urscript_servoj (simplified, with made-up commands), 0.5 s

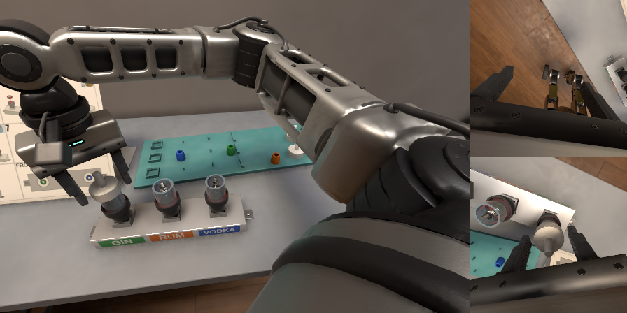R joints 97 29 -86 101 97 -96 -101, 422 -83 1014, 0 0 -100, 12 99 0, 60. L joints 140 40 -122 83 -54 99 -145, 452 251 1179, 0 0 -100, 0 -100 0, 110. Torso joints 401. Base. Head -47 41. Camera 97 -62 1283, 51 -56 -65, -74 -68 0
right: servoj([1.6903, 0.5091, -1.4972, 1.7642, 1.7015, -1.6791, -1.7599])
right: rq_move(115)
left: servoj([2.4507, 0.6959, -2.1329, 1.4503, -0.9464, 1.7193, -2.5291])
left: rq_move(0)
set_torso([0.401])
set_base([0.000, 0.000, 0.0000])
set_head([-0.8262, 0.7092])

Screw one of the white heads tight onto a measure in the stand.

right: servoj([1.6513, 0.5100, -1.4514, 1.7710, 1.6705, -1.7066, -2.7249])
right: rq_move(164)
left: servoj([2.4501, 0.6971, -2.1333, 1.4527, -0.9471, 1.7177, -2.5284])
set_base([0.000, 0.000, -0.0001])
